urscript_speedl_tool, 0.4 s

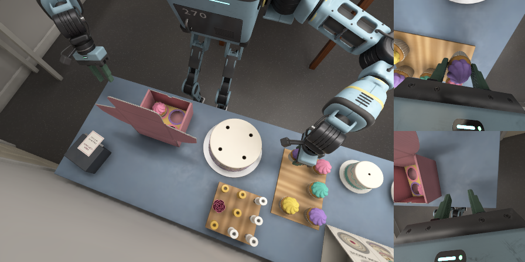R -378 646 457, 14 94 -31, -95 22 21, 40. L 363 729 159, 9 100 -3, 38 -1 93, 52. Base. Camera 819, -2 94 34, 100 2 0

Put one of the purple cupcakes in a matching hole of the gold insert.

speedl(in_tool([0.000, 0.000, 0.000, 0.00, 0.00, 0.00]), a=5) # right
rq_move(163) # right
speedl(in_tool([0.181, -0.001, -0.126, 0.06, -0.01, 0.52]), a=5) # left
rq_move(136) # left
set_base([0.000, 0.000, 0.000])
